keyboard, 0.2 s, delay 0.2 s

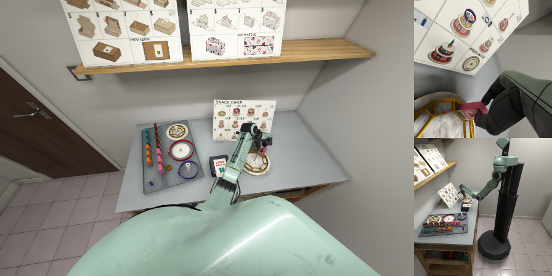R 368 753 504, 31 90 -31, 74 -2 68, 4, tips 19 40 148, 21 72 150, 8 54 76, -14 52 67. Base. Head -43 52. Camera 1641, 0 79 62, 100 0 0

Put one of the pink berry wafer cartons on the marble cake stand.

> d1 x1 thumb -2 -8 1 index -1 8 2
